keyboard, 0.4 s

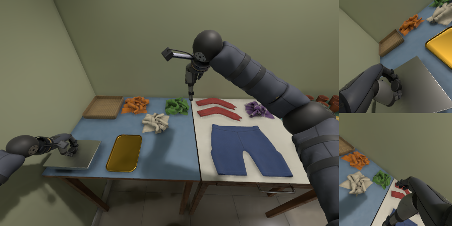R 81 311 472, 0 100 0, 1 0 100, 96, tips 15 -12 123, 21 106 124, 4 106 125, -13 107 122, -28 104 102. L -456 574 352, 0 100 0, 7 0 -100, 16, tips 15 -29 124, 24 -61 125, 6 -60 125, -10 -43 56, -22 -42 51. Base. Head 0 43. Camera 634, 0 68 73, 100 0 0

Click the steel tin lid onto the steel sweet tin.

L> r1 x15
